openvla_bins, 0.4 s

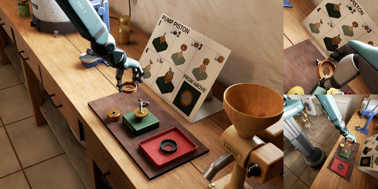R -47 -35 1209, -1 82 58, 73 -39 56, 51, tips 16 10 125, 21 76 126, 4 77 125. Camera 803, 0 -82 -57

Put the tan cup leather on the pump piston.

155 150 91 129 144 140 97 128 128 128 128 128 128 128 128 128
